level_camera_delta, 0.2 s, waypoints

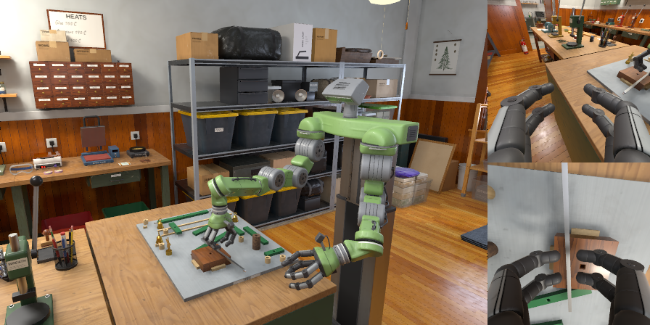R -93 664 1207, 0 100 0, -80 0 -60, 21, tips 18 -18 130, 18 18 130, -18 18 130, -18 -18 130. L 138 577 884, -93 37 -4, -4 0 100, 44, tips 18 30 147, 18 -30 147, -18 -30 147, -18 30 147. Base. Camera 749, 0 25 97, 100 0 0

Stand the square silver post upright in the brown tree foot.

R501500501500500500500t500500500i500500500m500500500r500500500 L500501499500500500499t500499500i500500500m500500500r500501500 B500500500
